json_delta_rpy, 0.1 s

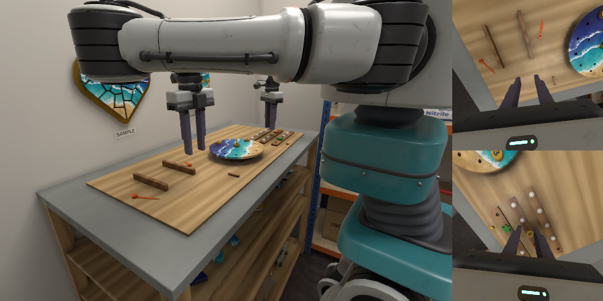R 527 -350 72, 0 1 -100, 88 -48 0, 34. L 460 179 121, 0 0 -100, -2 -100 0, 37. Base. Camera -15 566 334, 63 -69 -35, -75 -67 -2

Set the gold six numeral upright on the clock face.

{"right": {"position": {"x": -0.3, "y": -5.9, "z": -9.7}}}
